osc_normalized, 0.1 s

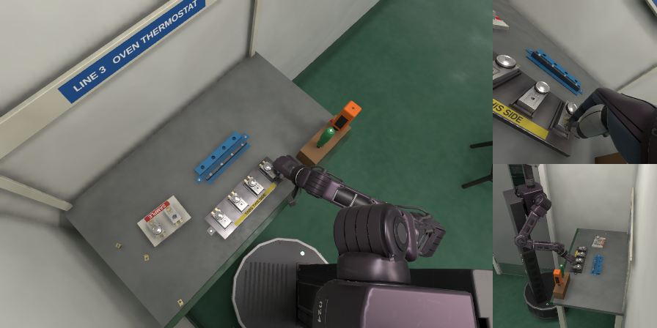R 159 -397 872, 8 -6 -99, 68 -73 10, 0, tips 13 34 105, 14 44 106, 5 37 58, -8 34 52, -18 34 47. Base. Camera 299 -95 1824, -4 -32 -95, -100 -7 6

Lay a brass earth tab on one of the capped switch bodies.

[-0.001, -0.003, -0.005, 0.000, 0.000, 0.000, 1.00, 0.000, 0.000, 0.000, 0.000, 0.000, 0.000, 0.000, 0.000, 0.000, 0.000, 0.000, 0.000, 0.000, 0.000, 0.000, 0.000, 0.000, 0.000]
